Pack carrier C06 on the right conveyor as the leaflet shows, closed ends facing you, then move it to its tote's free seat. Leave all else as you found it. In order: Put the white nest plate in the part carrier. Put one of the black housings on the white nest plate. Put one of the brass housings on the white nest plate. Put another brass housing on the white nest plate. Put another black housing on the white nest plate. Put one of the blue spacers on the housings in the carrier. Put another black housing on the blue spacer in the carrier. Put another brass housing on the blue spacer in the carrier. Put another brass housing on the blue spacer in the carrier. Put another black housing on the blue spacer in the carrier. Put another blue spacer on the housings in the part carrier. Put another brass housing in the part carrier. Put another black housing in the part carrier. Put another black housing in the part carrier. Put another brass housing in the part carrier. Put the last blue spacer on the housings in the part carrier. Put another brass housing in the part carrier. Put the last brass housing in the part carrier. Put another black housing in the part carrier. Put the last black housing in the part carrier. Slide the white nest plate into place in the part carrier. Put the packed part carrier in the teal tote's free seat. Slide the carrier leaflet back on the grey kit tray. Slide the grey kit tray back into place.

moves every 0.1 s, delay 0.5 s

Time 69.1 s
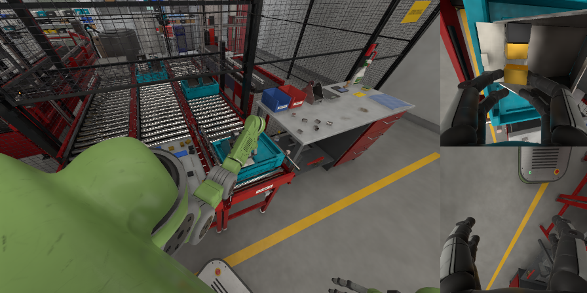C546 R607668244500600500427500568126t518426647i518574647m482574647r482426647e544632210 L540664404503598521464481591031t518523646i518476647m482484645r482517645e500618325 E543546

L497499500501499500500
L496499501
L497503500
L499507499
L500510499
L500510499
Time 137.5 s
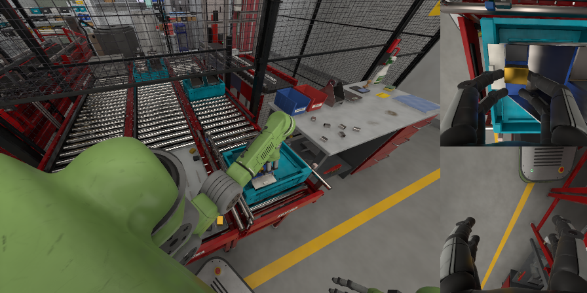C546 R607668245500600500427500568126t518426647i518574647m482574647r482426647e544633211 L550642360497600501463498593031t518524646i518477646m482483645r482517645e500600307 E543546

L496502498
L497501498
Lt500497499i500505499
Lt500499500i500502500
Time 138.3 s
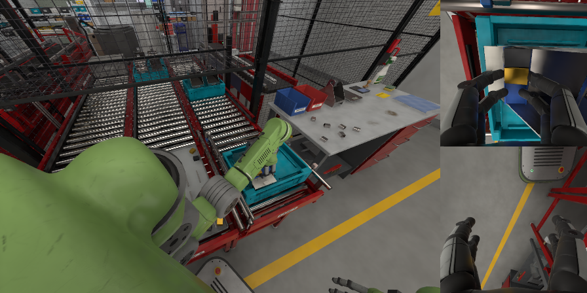C545 R608668245500600500427500568126t518426647i518574647m482574647r482426647e544633211 L549648360497600501463498593031t518524646i518477646m482483645r482517645e499605306 E543546

Lt500506500i500495500m500492501r500508501
Lt500508500i500494500m500489501r500511501
Lt500506500m500490501r500510501
Lt500502500m500493501r500507501
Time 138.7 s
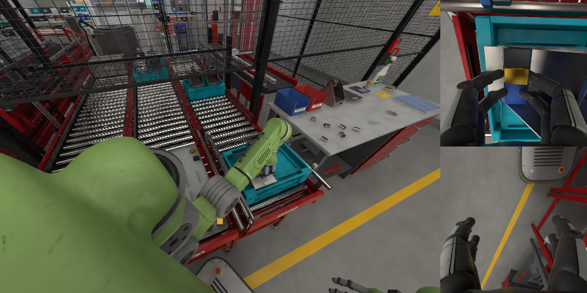C546 R608668245500600500427500568126t518426647i518574647m482574647r482426647e544633211 L549648360497600501463498593035t518525647i518475646m482482645r482518645e499605306 E543546

L500498500t500499500
L500489500i500499500
L501479499r500501500
L504474493500499500500m500499500
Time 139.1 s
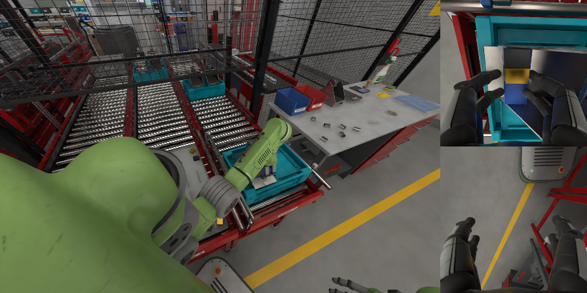C545 R608668245500600500427500568126t518426647i518574647m482574647r482426647e544633211 L549648360497600501463498593046t518532647i518470646m482473646r482526646e499605306 E543546

L507472488
L510467494500497499500
L513463505500495499500
L513463522500492499500
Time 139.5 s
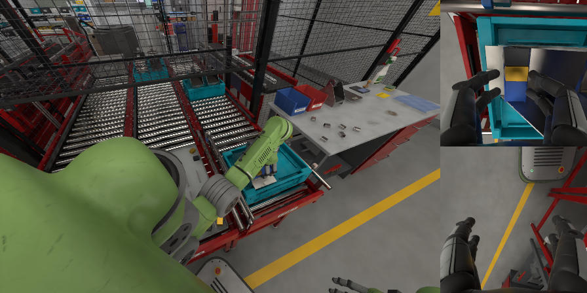C546 R608668245500600500427500568126t518426647i518574647m482574647r482426647e544633211 L550645360497600501463498593048t518532647i518468646m482469646r482531646e499604306 E543546

L512464538500490498500
L509467548501489497500
L504471552502488497500
L493478553502486497500
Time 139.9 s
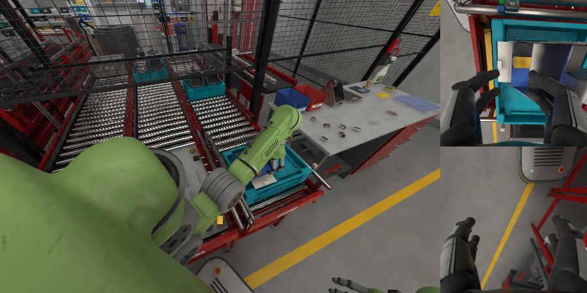C545 R608668245500600500427500568126t518426647i518574647m482574647r482426647e544633211 L554632358498600501460498591048t518532647i518468646m482468646r482532646e501596306 E543546

L480485551502483496500
L466495546503480496500e486500526
Re501499501 L459503538503480497500e481507518
Re501498501 L471504521502488498500e487509511
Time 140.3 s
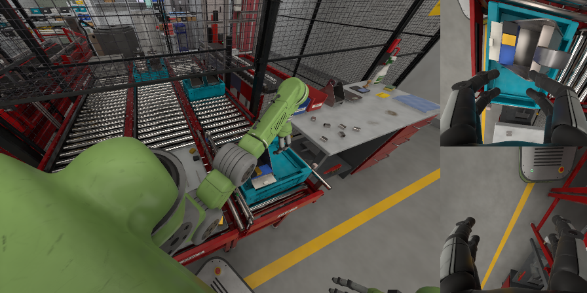C546 R607668245500600500427500568126t518426647i518574647m482574647r482426647e544633211 L559617375500600501446499584048t518532647i518468646m482468646r482532646e509582318 E543546

L489501506501496499500
hold
hold
hold
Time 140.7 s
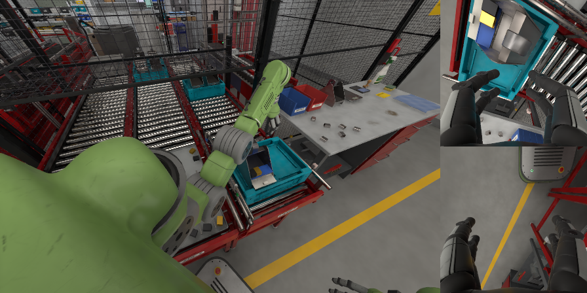C546 R607668244500600500427500568126t518426647i518574647m482574647r482426647e544633210 L549612396503600503426500567048t518532647i518468646m482468646r482532646e508577332 E543546

hold
L476507509501492500500e488504502
L453515518501483499500
L444519518501480499500e472517502
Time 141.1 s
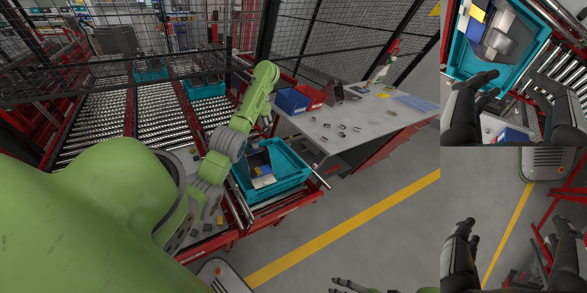C546 R607668244500600500427500568126t518426647i518574647m482574647r482426647e544632210 L544613400505600504421501561048t518532647i518468646m482468646r482532646e505579335 E543546

L444520515501481499500e473517500
L445522512501482499500
L445522510501483500500
L446522509501484500500
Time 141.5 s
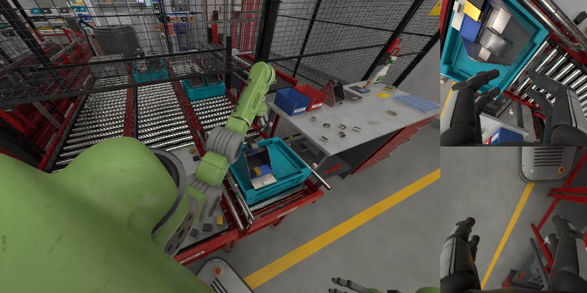C546 R607668244500600500427500568126t518426647i518574647m482574647r482426647e543633211 L537616403504600506416500554048t518532647i518468646m482468646r482532646e503580335 E543546

L446523507501484500500
L446524506501484501500
L446525506501485501500
L445525505501486501500
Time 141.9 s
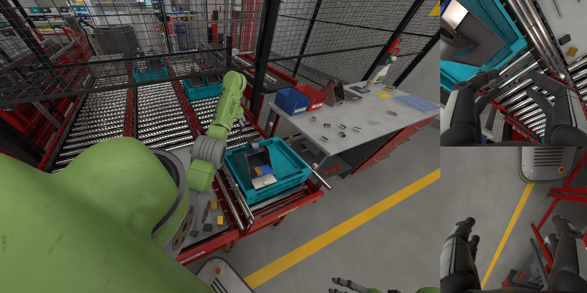C546 R608668244500600500427500568126t518426647i518574647m482574647r482426647e544632210 L513625409504600508404502528048t518532647i518468646m482468646r482532646e491589335 E543546

L446524504500487500500
L447525502500488500500
L446526501500488501500e479510497
L447527499500489501500
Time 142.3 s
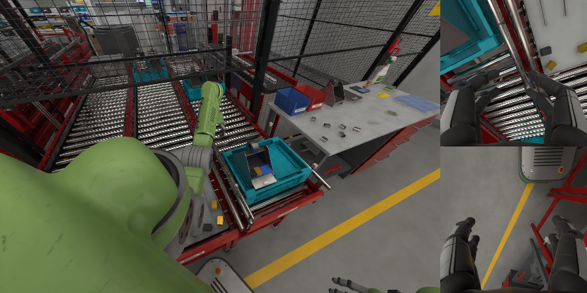C546 R608668244500600500427500568126t518426647i518574647m482574647r482426647e544632210 L492634413503599510400502507048t518532647i518468646m482468646r482532646e480598335 E543546

L448527498500490501500
L448527497500491501500
L448527497500492501500
L452527496500492501500
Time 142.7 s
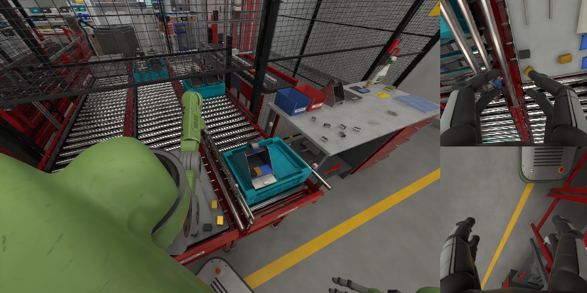C546 R608668244500600500427500568126t518426647i518574647m482574647r482426647e544632210 L465647415500599510401502484048t518532647i518468646m482468646r482532646e470606335 E543546

L456524496501493501500
L464521497501494501500
L473518498500495500500
L485514498
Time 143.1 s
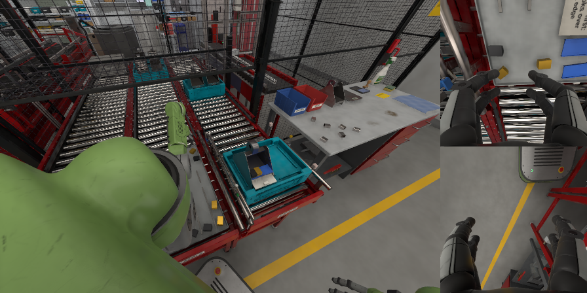C546 R608668244500600500427500568126t518426647i518574647m482574647r482426647e544633210 L442660415498600509405501469048t518532647i518468646m482468646r482532646e460610335 E543546

L494510499501499501500
L499506499
hold
hold
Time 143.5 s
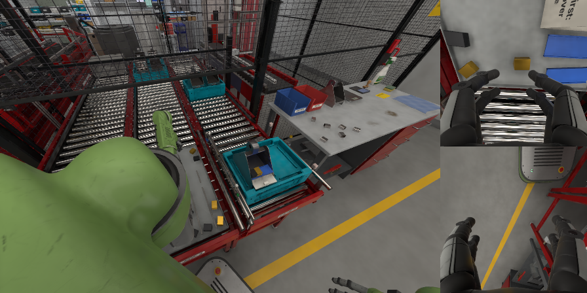C546 R608668244500600500427500568126t518426647i518574647m482574647r482426647e545633210 L424671414497600508408501460048t518532647i518468646m482468646r482532646e452612336 E543546

hold
hold
L499506497
L498513496499500500500
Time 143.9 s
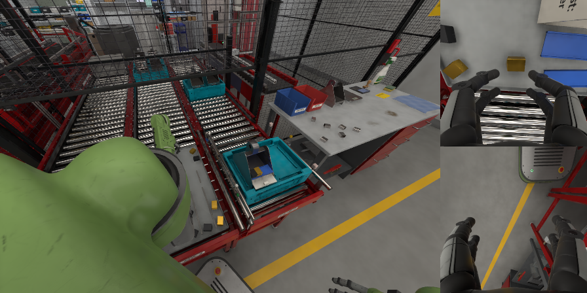C546 R608668244500600500427500568126t518426647i518574647m482574647r482426647e545633210 L421676414497600508409500458048t518532647i518468646m482468646r482532646e450613336 E543546

L499518497
L500518498
L500514498
L500508499t500497500i500503500m500503500r500498500
Lt500492500i500508500m500508500r500492500
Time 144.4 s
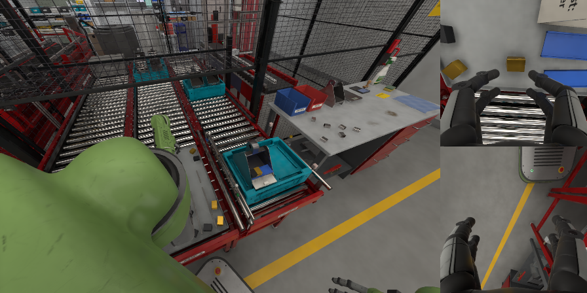C546 R608668244500600500427500568126t518426647i518574647m482574647r482426647e545633210 L421677414496600508409500458048t518532647i518468646m482468646r482532646e450614336 E543546

Lt500498500i500502500m500502500r500498500
Lt500495499i500507499m500507499r500492499
Lt500496500i500503500m500503500r500497500
Li500504500m500504500r500496500
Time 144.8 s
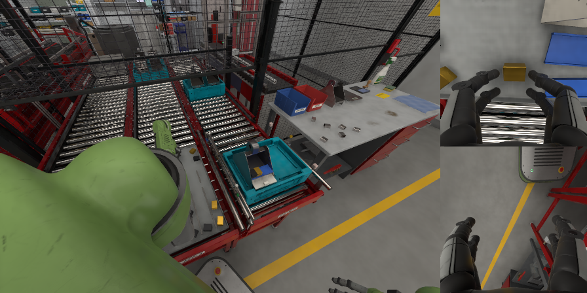C546 R608668244500600500427500568126t518426647i518574647m482574647r482426647e545633210 L420685413497600507409500458048t518532647i518468646m482468646r482532646e450615336 E543546

Lt500501500i500499500m500504500r500496500
Lt500498499i500504499r500497499
L500497499t500496499i500508498m500505499r500495499
L500486499t500495499i500507499
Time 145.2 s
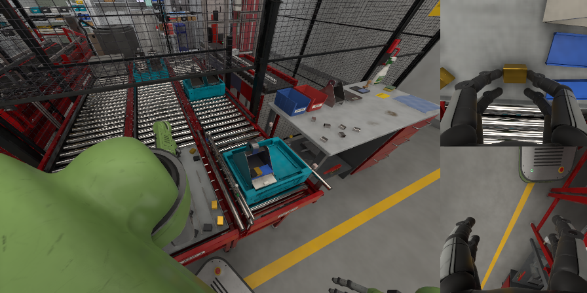C546 R608668244500600500427500568126t518426647i518574647m482574647r482426647e545633211 L420686413497600507409500458039t518528647i518473646m482473646r482527646e450615336 E543546

L501474499501501500500t500495499i500507499m500504499r500496499
L506464498501505500500t500495499m500503499r500497499
L513459496500510501500i500507498
L525457495501519502500r500498500
